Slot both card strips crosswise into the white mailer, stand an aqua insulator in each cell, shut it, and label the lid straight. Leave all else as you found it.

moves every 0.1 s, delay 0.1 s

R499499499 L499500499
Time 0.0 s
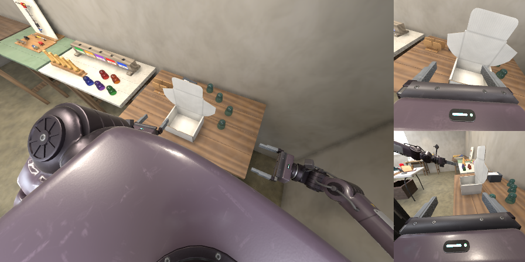C562 R563638292413516546546499589110e616579194 L449639342530532590595489472110e421581213 E536562

B500503499
B500509496
B499518491
B499528487
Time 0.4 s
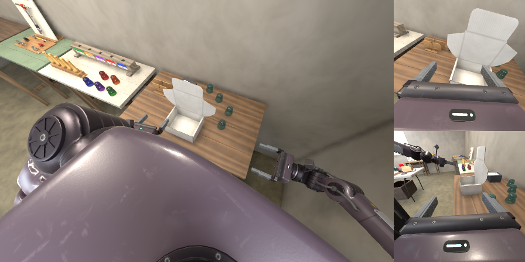C562 R562638292412515546546499589110e614579195 L448639343530532590595490472110e420581214 E536562

R495499502 L496501502 B498537483
B498544480
B498550477
B499555474
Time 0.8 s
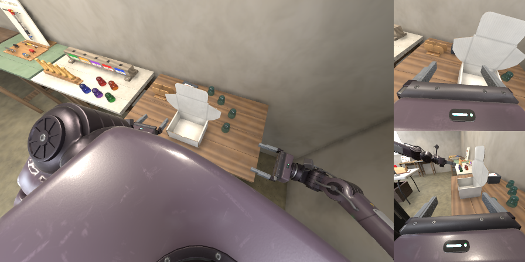C562 R562638292412516546546499589110e615579195 L448639343530532590595489472110e421582213 E536562

B499559472
L499500500 B498562471
B498564470
B499565470
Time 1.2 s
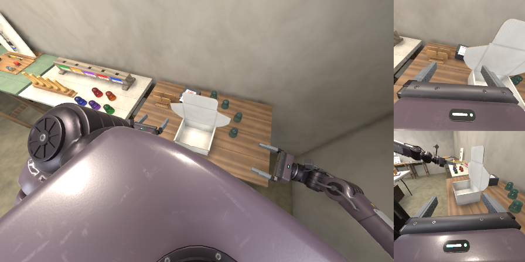C562 R563638292412515546546499589110e615579194 L449639343530532590595489472110e421582213 E536562

B499564470
B498561472
B498557473
B498552475
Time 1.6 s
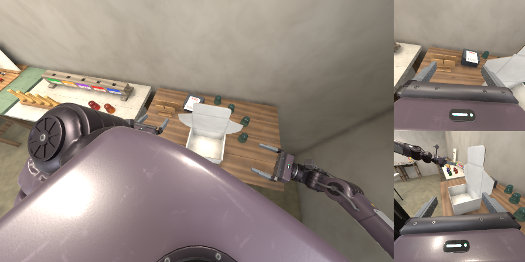C562 R563638292413516546546499589110e616579194 L449639342530532590595489472110e422582212 E536562

B498547478
B499540482
B499532485
B499523489
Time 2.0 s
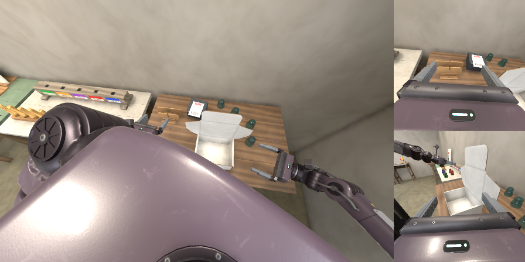C562 R563638292413516546546499589110e617579194 L449639342530532590595489472110e423582212 E536562

B499514493
hold
hold
hold
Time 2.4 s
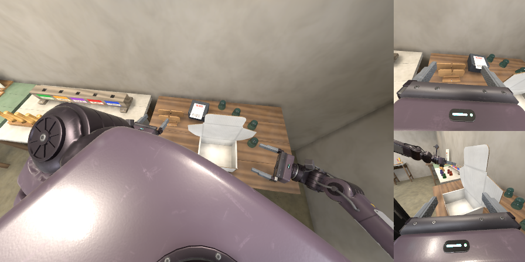C562 R563638292413516546546499589110e616579194 L449639342530532590595489472110e422581212 E536562

hold
hold
hold
E492500
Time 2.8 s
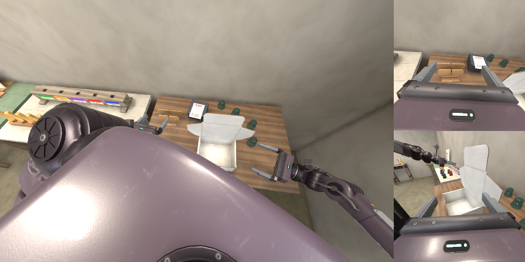C562 R563638292412516546546499589110e616579194 L449639342530532590595489472110e422581213 E536562

E468500
E435500
E406500
E392500
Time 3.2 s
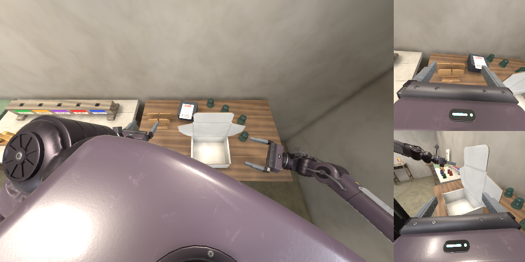C562 R548638305404516525525499597110e621579221 L425639328509532594599489494110e428581196 E523562

E397500
E421500
hold
hold
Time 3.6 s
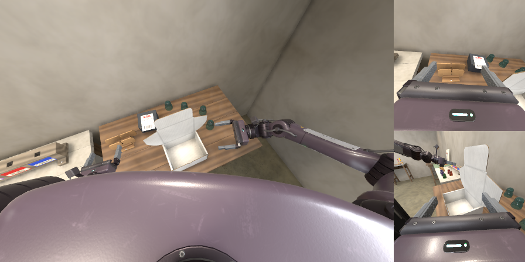C562 R518638317402516488488499599110e617579267 L396639294474532591595489531110e447581172 E501562

hold
hold
hold
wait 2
R501499500496501502460 L490503506502504498460
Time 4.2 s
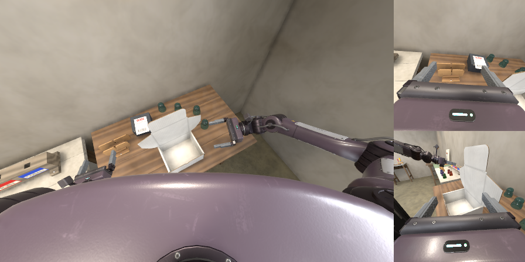C562 R516638318402516486486499599110e616579269 L394639292472532590594489533110e448581171 E500562

R502498500492503505460 L480507513505508496460
R501497501489504508460 L471510519507512494460
R502497502488505509500 L466511522507515493500
R503497502487506510500 L465509522506516494460
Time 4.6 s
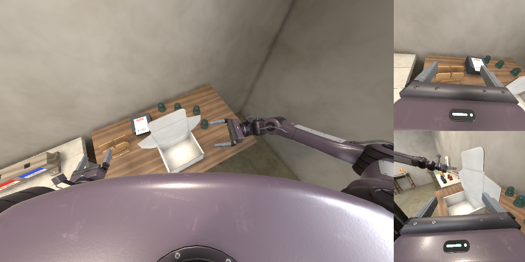C562 R517637318401505489490511599109e615583267 L385642298487526596596481518090e428589177 E500562

R504497502486506510460 L469506519505516494460
R504497502486506510460 L473503516505517495462
R505497502486506510462 L476501514504518496500
R505497502486505510500 L479500513503518497500
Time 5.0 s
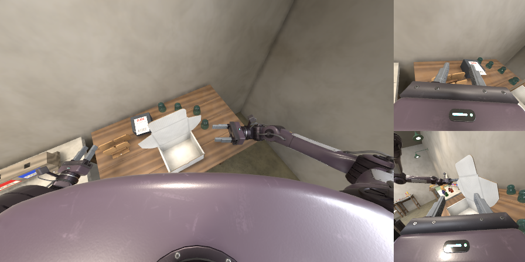C562 R519636320401489499495531595069e615589260 L372645307515518597596472491035e404591191 E500562

R505497502486505510500 L482499511503518498500
R505498503486506511500 L484498508502518498500
R506498503486506511500 L487496506501518499500
R506498502486506510500 L490495505501518500500
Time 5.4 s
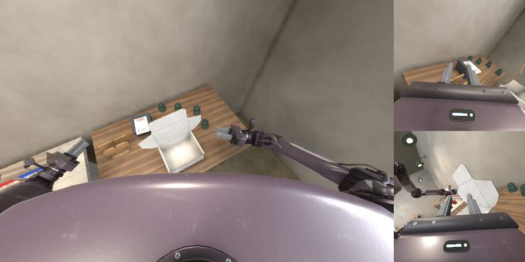C562 R521635321404474511496551586036e612596252 L364645312542513590588469463032e385584209 E500562

R507498503486506510500 L492495504501518501500
R506498503487505509500 L494495502501517502500
R506498502489504509500 L496496501501516502500
R506499502489505509500 L499497499500516503500
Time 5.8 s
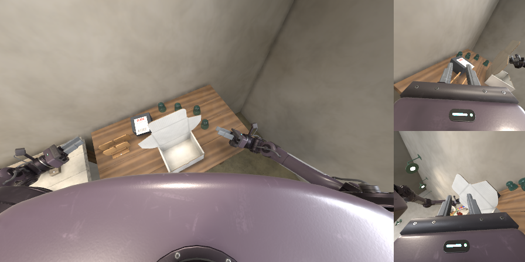C562 R524634323410465525494567574036e608602244 L360643314564512576575471441032e376578230 E500562

R506499502487505509500 L502499498499516504500
R506498502487505509500 L505501497499516505500
R506499503487505510500 L508504496500516507500
R506500503486506510500 L512509496500516509500
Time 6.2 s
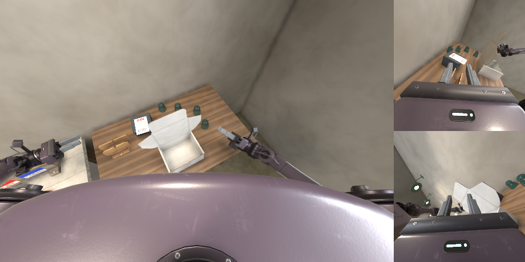C562 R526634324417459539489579560036e603606234 L360643313580518558560476424032e375576243 E500562

R507500503486506510500 L516515497499515512500
R507499503486506510500 L519521498499512514500
R507499504486505510500 L521528498499508516500
R506500503487505510500 L522533499500504518500
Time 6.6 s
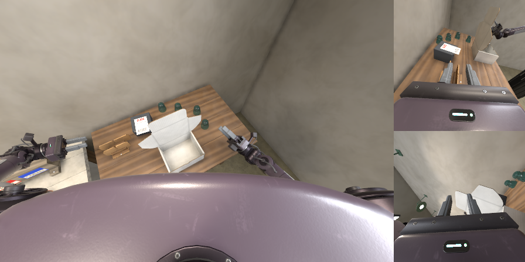C562 R529634326428458555481588543036e597610224 L367651313585534540547485413032e374572247 E500562

R506501503487506510500 L521536500501501518500
R506500502488505508500 L518533501501499516500
R505500501491503506500 L514525500500498512500
R504500501495502504500 L509515499500499508500
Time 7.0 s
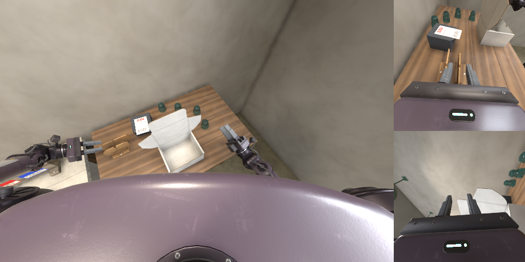C562 R531634328438461568471592527036e591611216 L375666314575553540548498412032e372566248 E500562

R502500500498501502500 L504506499
hold
hold
hold
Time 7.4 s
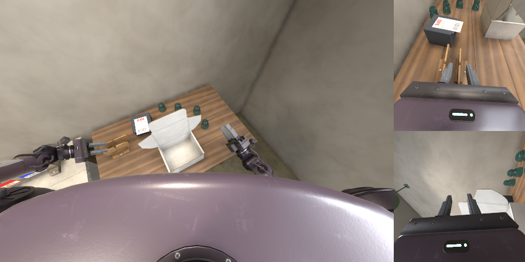C562 R531635328440461570469592525036e590611216 L377669314572557540549500413032e372566248 E500562

hold
hold
R502499498 L502498498
R503499498 L503498498
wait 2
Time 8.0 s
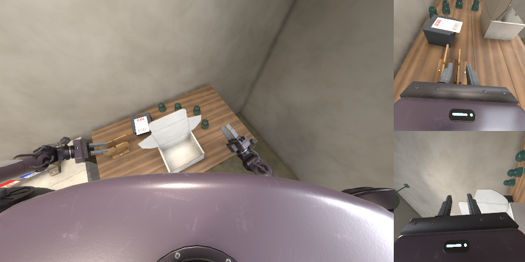C562 R532635328440461570469592525036e590611215 L377668313572557540549500413032e372565248 E500562

L501500500
L502506500
L503513500500500501500
L503517499
R501499499 L501516499
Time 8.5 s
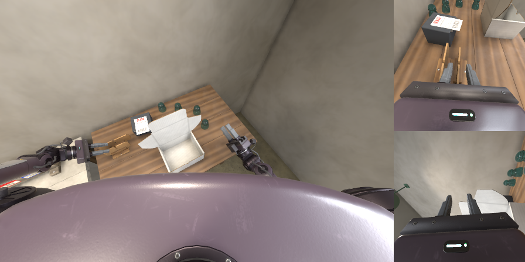C562 R532635328440461570469592525036e590611215 L378673314571558540549500413032e373570249 E500562

L501515499
L501513499
L501508499
hold
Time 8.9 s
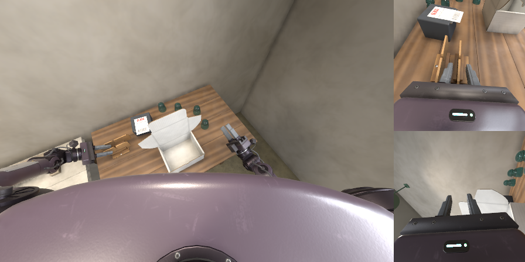C562 R532634328440461570469592525036e590611215 L378679313571558540549500413032e376576251 E500562

hold
L501499499500500500468
hold
hold
hold
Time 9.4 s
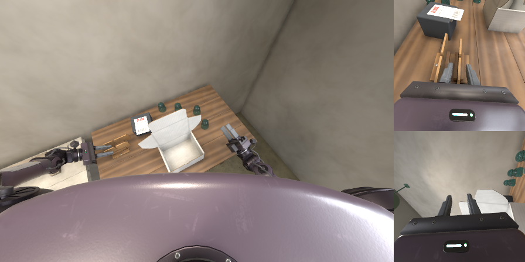C562 R532634328440461570469592525036e590611215 L378680314571558540549500413023e376576251 E500562

hold
hold
hold
hold
L501487499
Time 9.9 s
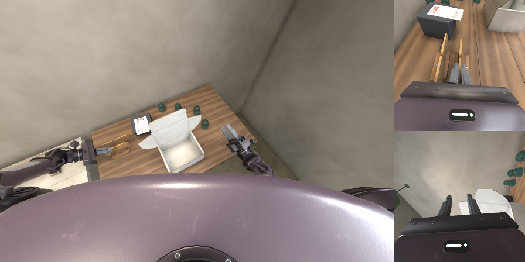C562 R532634328440461570469592525036e590611215 L378680314571558540549500413004e376576251 E500562

L502476498
L506471492500499499500
L513470484499498496500
L522472474498496494500
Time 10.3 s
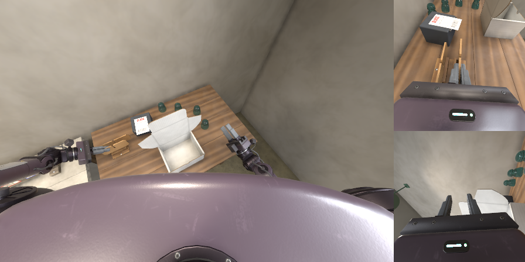C562 R532634328440461570469592525036e590611215 L381668310572556541550498414004e371563245 E500562

L530475468498495492500
L535476467498495491500
L538478468497495490500
L540480471497494490500
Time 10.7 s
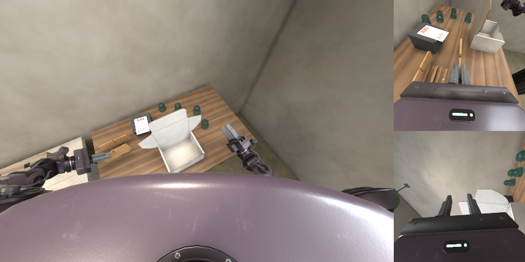C562 R532634328440461570469592525036e590611216 L395658297575549544556488418004e369551238 E500562

L543481474497494490500
L545483477497494489500
L547486480497494488500
L549487485497493488500
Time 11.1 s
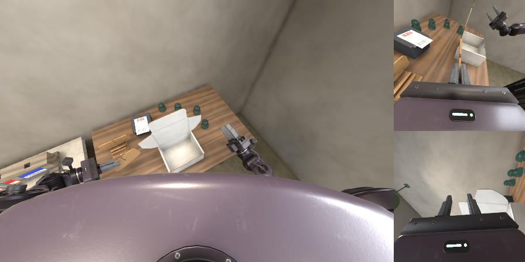C562 R532634328440461570469592525036e590611216 L415651287578538550561474425004e369546237 E500562

L551488491497493488500
L552488498497493488500
L551487503496493488500
L550486509496493488500
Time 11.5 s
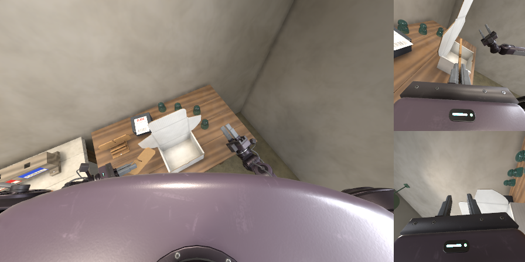C562 R532634328440461570469592525036e590611216 L437646286577527557563459434004e369551237 E500562

L548486515496493488500
L547485519496492488500
L545485521497492488500e504527511
Re496502498 L544486524497493488500e507531513
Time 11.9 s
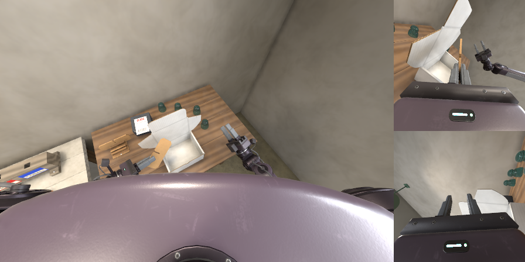C562 R532634328440461570469592525036e590611216 L458639294574516565561443444004e370562240 E500562

L543486527497493489500
L542487527496493489500
L541486528496493488500
L541487529496493488500
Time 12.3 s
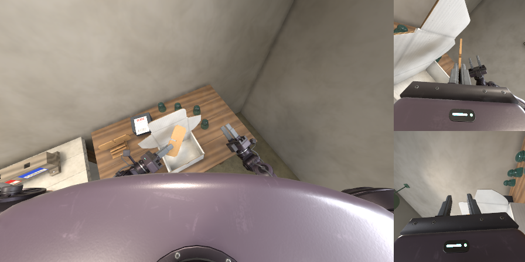C562 R532634328440461570469592525036e589611215 L476633307569507572555430454004e375577246 E500562

L540489530496492489500
L538490528497493489500
L537491526497493489500
L535493525497493490500e532533516
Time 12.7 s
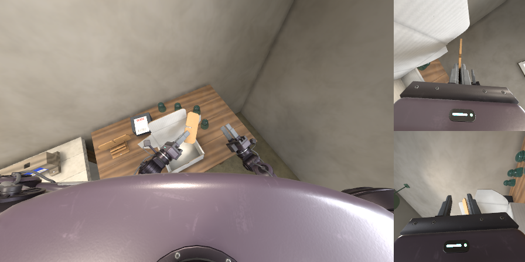C562 R532634328440461570469592525036e589611215 L493629320561499579546419464004e387595252 E500562

L533494524496493490500
L532494523496494489500
L531495522497494490500
L526496517498495492500
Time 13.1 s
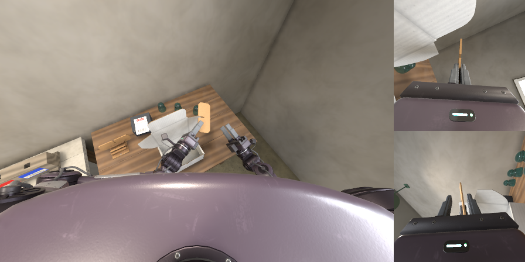C562 R532635328440461570469592525036e589611215 L508627331552494585535411472004e403607258 E500562

L519497512498496494500
L509498506
L502499501
L499499499500500500500
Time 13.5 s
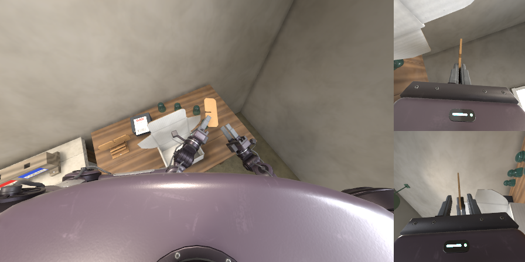C562 R531634328440461570469592525036e588611215 L513626335549493587531408475004e409611259 E500562

hold
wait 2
L499500498
L498500498
L498500499
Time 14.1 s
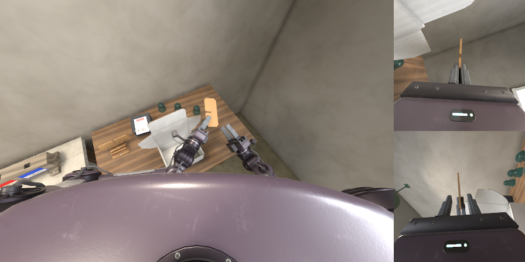C562 R532635328440461570469592525036e588611215 L513626335549493587531408475004e409611259 E500562

hold
hold
hold
R490495501
R480492503
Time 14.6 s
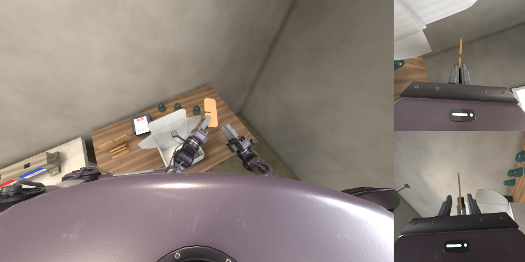C562 R531634328440461570469592525036e588612215 L513626335549493587531408475004e409611259 E500562

R478491504
R481492503
R483492503
R485493503
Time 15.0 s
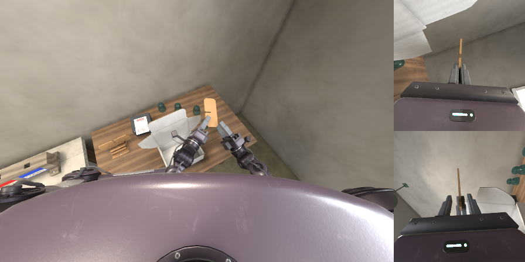C562 R522631330440461570469592525036e585613216 L513626335549493587531408475004e409611259 E500562

R491496501
hold
hold
R500499499500500500464
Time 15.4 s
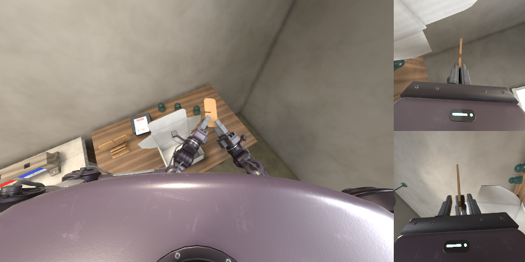C562 R519629331440461570469592525036e584614216 L513626335549493587531408475004e409611259 E500562

hold
hold
hold
hold
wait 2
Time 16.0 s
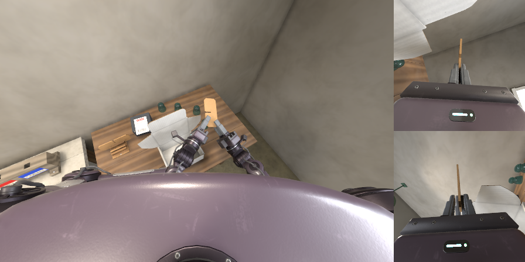C562 R519629331440461570469592525006e584614216 L513626335549493587531408475004e409611259 E500562

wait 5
R499499499
R498499499
hold
hold
L500500499500500500528
hold
